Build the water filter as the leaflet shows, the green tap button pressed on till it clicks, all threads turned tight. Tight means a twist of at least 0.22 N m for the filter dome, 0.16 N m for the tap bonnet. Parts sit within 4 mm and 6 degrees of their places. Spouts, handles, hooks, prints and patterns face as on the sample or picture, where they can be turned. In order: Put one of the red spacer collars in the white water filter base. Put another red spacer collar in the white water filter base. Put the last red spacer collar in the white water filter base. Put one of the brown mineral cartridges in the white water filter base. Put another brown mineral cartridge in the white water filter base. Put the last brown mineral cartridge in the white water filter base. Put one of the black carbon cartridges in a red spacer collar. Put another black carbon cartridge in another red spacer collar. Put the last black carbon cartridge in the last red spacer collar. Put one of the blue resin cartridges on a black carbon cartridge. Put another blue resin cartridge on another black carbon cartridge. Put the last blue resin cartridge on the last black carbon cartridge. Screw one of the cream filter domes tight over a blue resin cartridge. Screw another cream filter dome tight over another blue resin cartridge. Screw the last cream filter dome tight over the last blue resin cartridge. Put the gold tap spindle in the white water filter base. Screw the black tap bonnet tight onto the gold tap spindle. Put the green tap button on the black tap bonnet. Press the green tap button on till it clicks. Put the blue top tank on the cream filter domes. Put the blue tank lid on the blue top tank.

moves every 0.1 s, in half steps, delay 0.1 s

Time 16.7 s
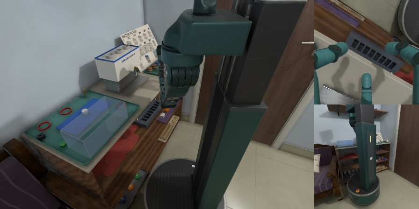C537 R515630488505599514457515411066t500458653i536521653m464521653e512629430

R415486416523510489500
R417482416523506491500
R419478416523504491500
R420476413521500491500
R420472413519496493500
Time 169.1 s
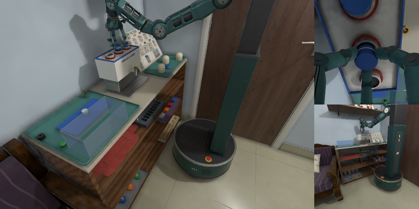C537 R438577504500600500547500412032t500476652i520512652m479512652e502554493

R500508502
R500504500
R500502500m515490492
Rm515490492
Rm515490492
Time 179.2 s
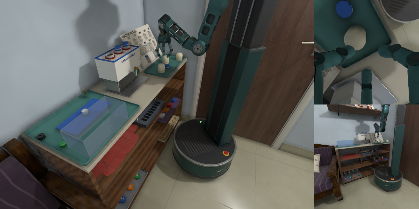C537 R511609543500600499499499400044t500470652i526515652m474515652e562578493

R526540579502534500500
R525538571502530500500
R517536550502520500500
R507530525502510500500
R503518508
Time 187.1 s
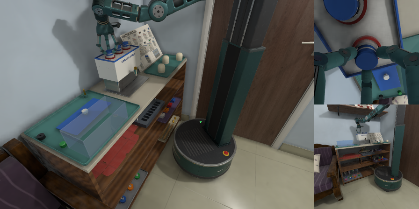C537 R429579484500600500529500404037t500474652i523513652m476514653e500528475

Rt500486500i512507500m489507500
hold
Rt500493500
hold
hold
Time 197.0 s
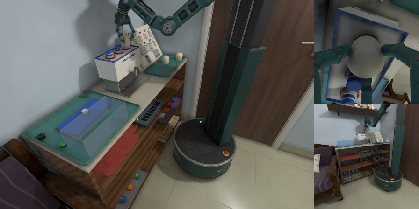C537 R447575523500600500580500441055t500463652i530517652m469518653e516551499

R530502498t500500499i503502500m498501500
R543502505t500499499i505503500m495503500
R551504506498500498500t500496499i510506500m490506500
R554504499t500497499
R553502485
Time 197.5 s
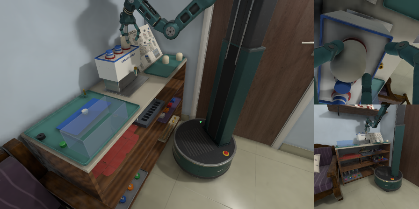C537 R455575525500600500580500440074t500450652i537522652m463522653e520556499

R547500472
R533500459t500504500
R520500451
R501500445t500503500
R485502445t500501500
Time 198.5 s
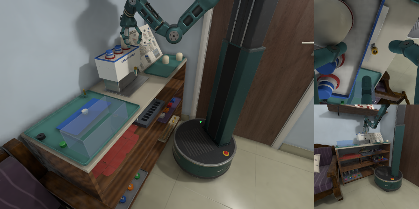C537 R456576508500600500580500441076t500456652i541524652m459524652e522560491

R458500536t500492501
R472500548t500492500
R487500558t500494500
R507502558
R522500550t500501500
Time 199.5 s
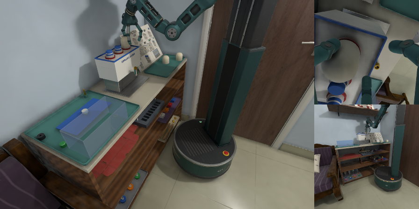C537 R458576524500600500580500440083t500446653i541524652m459524652e522558499

R535500461
R520500449t500506499
R503500445
R483502450
R470502455t500499500
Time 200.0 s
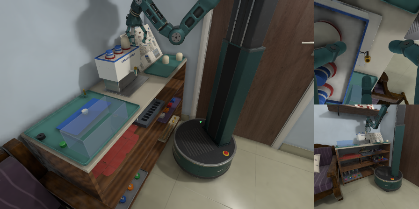C537 R465576514500600500580500440076t500456652i541524652m459524652e527563494

R458500471t500497500
R452500484t500496501
R448502503t500494501
R450502519t500493501
R458502536t500492501
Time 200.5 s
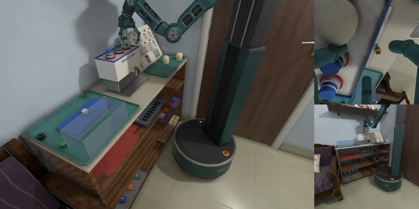C537 R454576508501600500581499441075t500457652i541524652m459524652e521558491

R470500548t500491501
R489500558t500493501
R507502558
R524500549
R535500538t500502499
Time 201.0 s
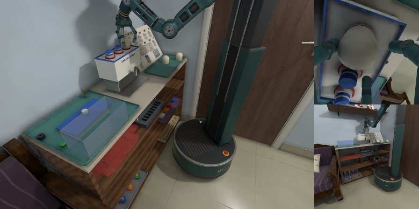C537 R449577520500600500581499441083t500446653i541524652m459524652e518554496

R545500522t500504499
R549500508t500506499
R547500490t500507500
R543500474t500508500
R533500459
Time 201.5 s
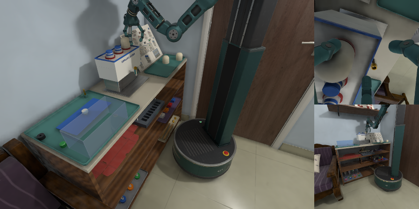C537 R461577523500600500580500440082t500448653i541524652m459524652e524560499

R519500447t500506499
R499500432
R480502422t500501500
R448502442t500499500
R422500476t500497500
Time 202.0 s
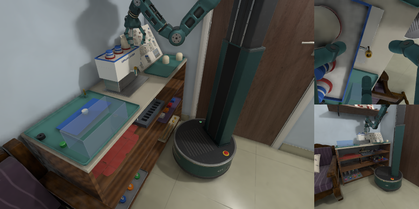C537 R462577508500600500580500440077t500455652i541524652m459524652e526563491

R418498521t500497500
R430498555
R460496584
R489492590
R502494562
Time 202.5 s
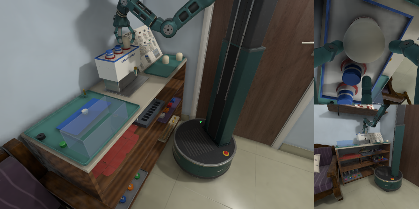C537 R446577518501600500580499440079t500452652i541524652m459524652e516553495

R503496524
hold
R500500498
hold
hold
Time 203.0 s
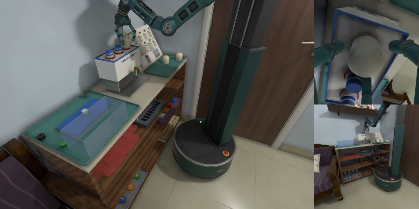C537 R447576524500600500580500441079t500452652i541524652m459524652e516552499

R500500502
R500500502
hold
hold
R507502495
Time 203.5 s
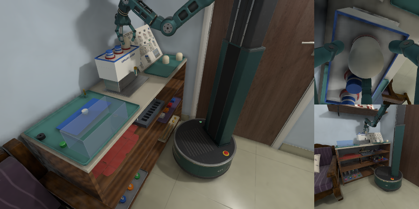C537 R447576524500600500580500440079t500452652i541524652m459524652e516552499

R517504492
R528504496
R537502505
R546500510
R553502505500500500500
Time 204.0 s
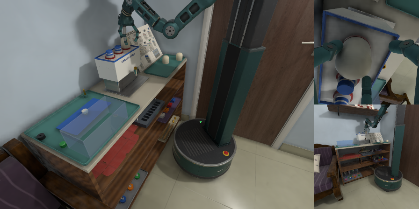C537 R453577524500600500580500440081t500449652i541524652m459524652e519555499

R553502491t500504500
R549500476
R535500459t500505500
R520500449
R501500443
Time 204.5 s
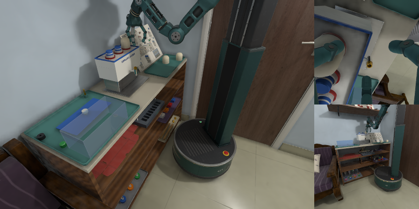C537 R465577519499600500580501440078t500453652i541524652m459524652e527562497

R485500445
R468500456
R458500469t500498500
R450500486t500496500
R446500501
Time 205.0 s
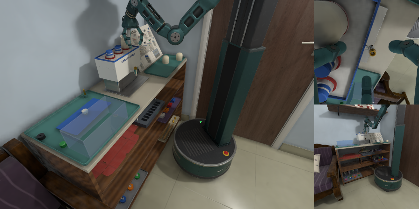C537 R459577508500600500580500440076t500456652i541524652m459524652e524561491

R450500519t500495501
R456500538t500495501
R467496571t500495501
R476494594
R489494572t500498500
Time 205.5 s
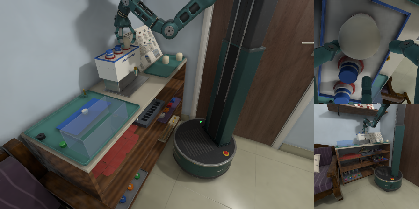C537 R447577517500600500581500441080t500450653i541524652m459524652e517554494

R498496531t500501499
hold
Rt500502500
R499500496
hold
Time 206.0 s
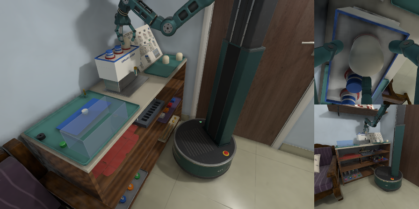C537 R446576523500600500580500441079t500451652i541524652m459524652e516552499

Rt500505500i496498500m504498500
R500502500
Rt500505500i496498500m504498500
R500500498t500505500i496498500m504498500
Rt500505500i496498500m504498500
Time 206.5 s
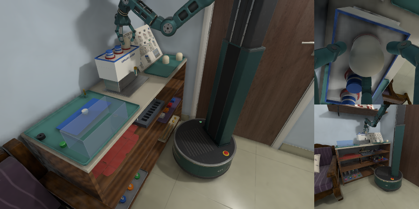C537 R446576523500600500580500440070t500457653i538522652m462522652e516552499

Rt500505500i496498500m504497500
R500500502t500505500i496498500m504497500
Rt500505500i496498500m504497500
R500500500500510500500t500505500i496498500m504497500
R500500500500526500500t500505500i496498500m504497500
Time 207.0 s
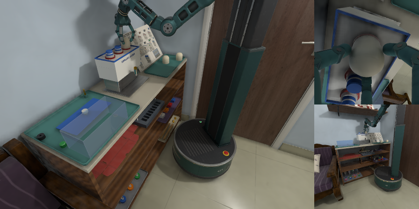C537 R446576524500600500580500440057t500464653i532519652m468518653e516552499

R500500500502544500500t500500499i496498500m501500500
R502500500502560500500t500506498i494497498m507496498
R502500498500570500500t500511496i487493496m514492495
R500500500500574500500t500517495i482490493m519489492
R500500500500574500500t500516495
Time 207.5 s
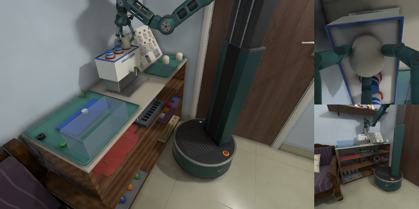C537 R446576524500600500543500410052t500466652i530517652m470517652e513549496

R500498498500574500500
R500498498500564500500
R500498498500548500500
R500498498500530500500
R502498498500516500500
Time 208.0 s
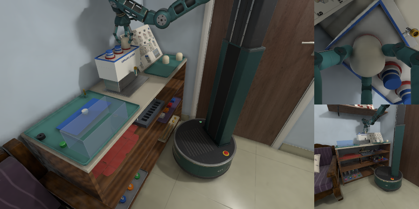C537 R446576524500600500492500400052t500467652i531518652m471517652e507541495

hold
Rm516491494
hold
Rt500507498i490494497m508495498
Rt500499500i499500500m501500500
Ri501500500m499500500
Rt500499500i502501500m499501500
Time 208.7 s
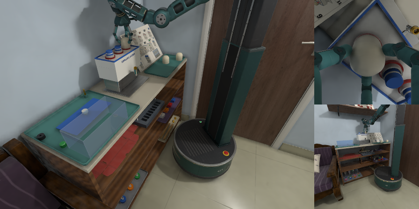C537 R446576524500600500489500401054t500465653i531518652m470517652e506540495

Rt500499500i502501500m499501500
Rt500499500i503502500m498501500
Rt500495500i503502500m496502500
Rm496502500
hold
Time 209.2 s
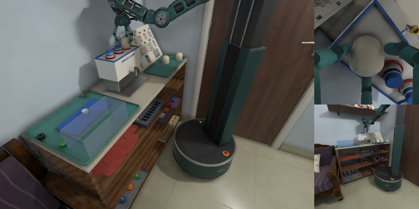C537 R446576524500600500487500401062t500461653i535520652m466519652e506540495

hold
R500490500
R500472500
R501454508500498500500
R505442524502494500500
R516456548502490502500
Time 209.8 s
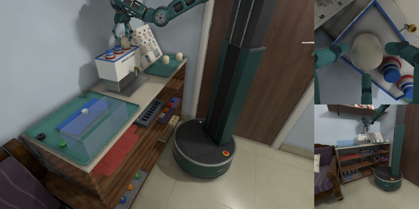C537 R446571524500600500488500401066t500459653i536521652m465520652e505538496

R530494575502486502500
R544528589502486502500
R555544586502490502500
R566550574
R575552563
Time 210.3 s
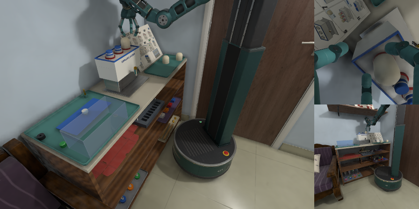C537 R455571542498600502498502400066t500459653i536521652m464520652e511544505

R578552557500500498500
R580552554
R578554557498500498500
R576556559
R574558561500498500500
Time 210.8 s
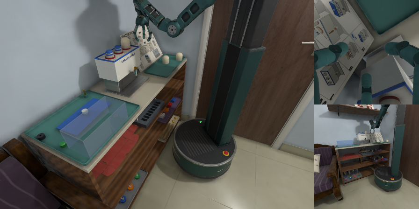C537 R475584558499600501499501400066t500459653i536521652m464520652e527558511

R574558561
R574558559500498498500
R574558557
R576558557
R576556557
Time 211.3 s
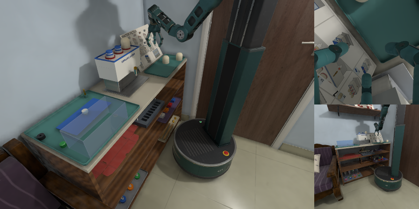C537 R495600574500600500500500400066t500459653i536521652m464520652e541566515

R574556557500498500500
R569556554
R556550543
R536542528
R516528514
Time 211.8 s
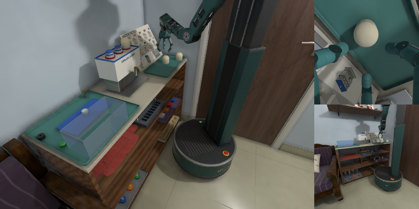C537 R513614587500600500501500400066t500459653i536521652m464520652e552569518

R506512503
hold
hold
hold
hold
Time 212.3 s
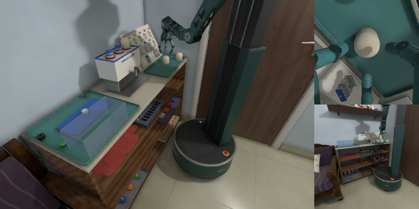C537 R515618589500600500501500400066t500459653i536521652m464520652e554569518

R500520500
R500540500500500498500
R500554498
R500556498
R502552498
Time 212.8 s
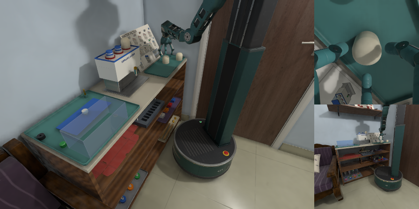C537 R515626589501600500501500400066t500459653i536521652m464520652e553569518

R502538500
R500520502
hold
hold
hold
hold
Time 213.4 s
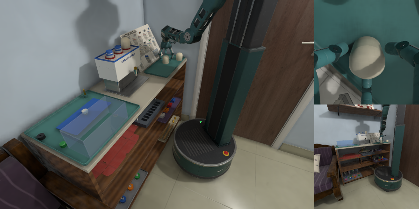C537 R515633589500600500501500400066t500459653i536521652m464520652e553569518

Rt500503500i498499500m502499500
Rt500505500i496498500m504498500
Rt500505500
Rt500505500i496498500m504498500
Rt500505500i496498500m504498500
Rt500505500i496498500m504498500
Rt500503499i497498499
Rt500509497i489494497m511494497
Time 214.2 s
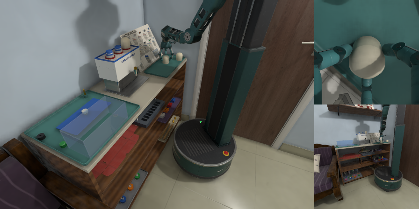C537 R515633589500600500501500400053t500466653i531518652m469518653e554569518

Rt500515495i481489493m519489493
Rt500517494i479488492m521488491
R500496498
R500480498
R498462498500498500500
R490438487500494500500
R482422472500490500500
R467420450500484500500
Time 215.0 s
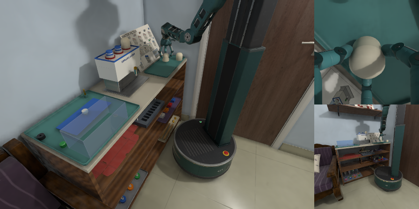C537 R515626588500600500503500400052t500467652i530517652m470517652e554570517

R457428433498478500500
R452436424498474498500
R450438422498472498500
R448438422498474500500
R448438424498474500500
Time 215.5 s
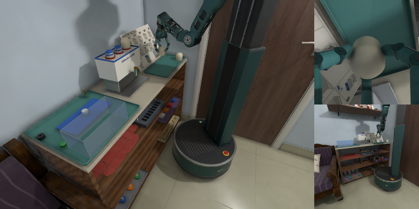C537 R504607571501600500522500403052t500467652i530517652m470517652e551572510

R450438424498474500500
R450436422498472500500
R448436422500472500500
R448438424500474498500
R446440424498474498500
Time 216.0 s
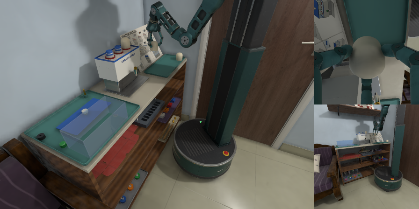C537 R491591551500600500545500411052t500467652i530517652m470517652e544570505

R446442424498474500500
R446444422498474500500
R445444420498474500500
R443448421498474500500
R439452421498474500500
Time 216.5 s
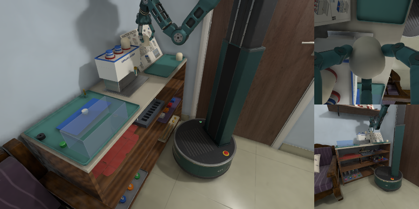C537 R476576531501600500565499424052t500467652i530517652m470517652e531564501

R432458424498472500500
R424462429500472500500
R415470436500472502500
R408480445500472502500
R406492458500474502500
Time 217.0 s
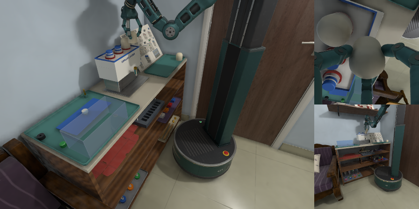C537 R458565512501600500582499443052t500467652i530517652m470517652e517554494

R409500467498476502500
R431512481498482502500
R459518491500490502500
R482514498500496502500
hold
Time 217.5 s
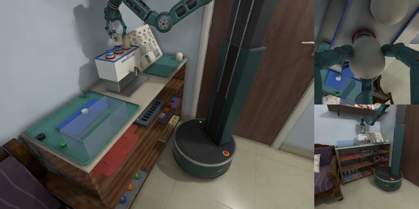C537 R438566504502600500591499459052t500467652i530517652m470517652e508544491

hold
R500500502500500502500
R500500500
hold
R500502502
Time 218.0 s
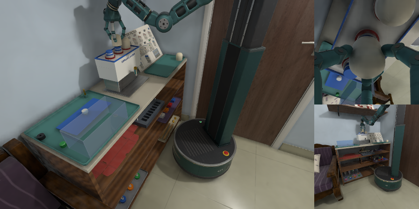C537 R437567504500600500591500459052t500467652i530517652m470517652e509544491

R500508502
R502516502
R502524500
R500526500
R500524500
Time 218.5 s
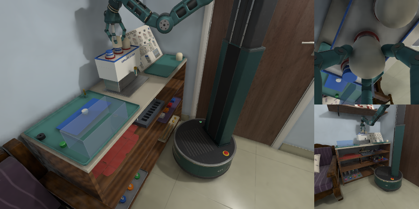C537 R437570504500600500591500459052t500467652i530517652m470517652e510546491

R500518500
R500512500
R500508500i479489491
R500506500
R500502500
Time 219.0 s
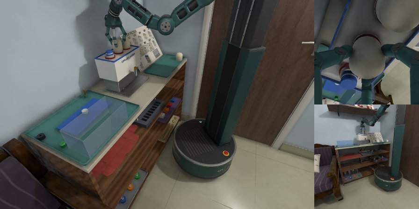C537 R437575504501600500591500459051t500467652i530517652m470517652e511548491

hold
hold
R504502499500512500500t500508498i489494497m511494497
R510500497500522502500t500499500i499500500m501500500
R514500496500516500500i501501500m499500500
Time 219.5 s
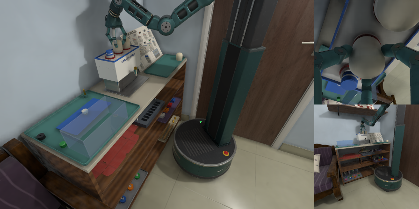C537 R438575504500600500589501454052t500466652i530517652m470518652e511548490

R520502497t500500499i502501500m499501500
R531502502t500501499i502501500m498501500
R541502509t500502499i503502500m497502500
R552502510t500498499i507504500m493504500
R555504503498500498500t500496499i510506500m490506500
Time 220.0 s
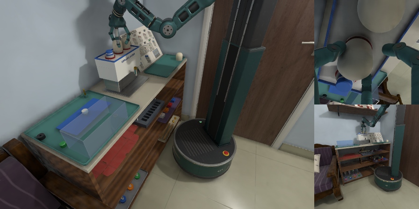C537 R443575506499600501587501450064t500454653i532519652m467519652e514552490

R555504489m492504500
R549502476
R538502463
R526502452
R509502444t500502500
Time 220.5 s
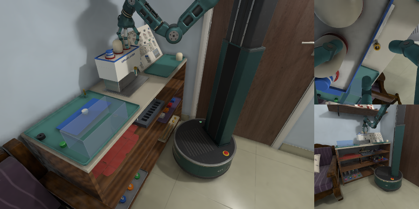C537 R456575502499600500586501449080t500451652i541524652m459524652e522559489

R491502443
R473502449
R461502461
R451502480t500495500
R447502497
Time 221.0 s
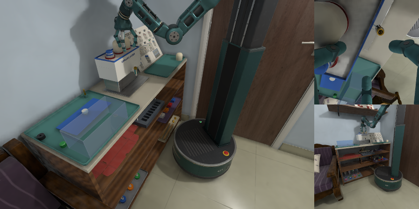C537 R452575490500600500586500450077t500455652i541524652m458524652e520558483

R449502515t500493501
R455502530t500492501
R468502546t500492501
R483502553
R501500554
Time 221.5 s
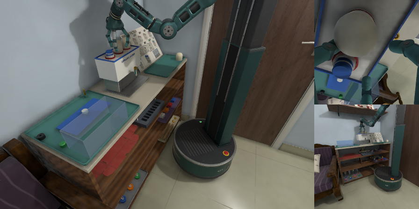C537 R441576495500600500587500451082t500448652i541524652m458524652e514552484

R517500550t500501500
R531500540t500503500
R540500529t500504500
R546502512t500505500
R548502496t500506500
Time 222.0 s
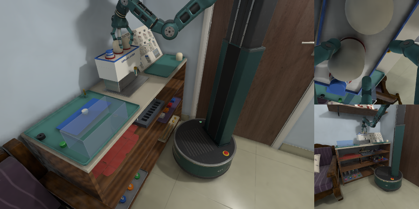C537 R447576506499600500587500450083t500447653i541524652m458524652e516554490

R546500478t500506500
R540500465t500507500
R524502451t500506499
R507502445
R489502445
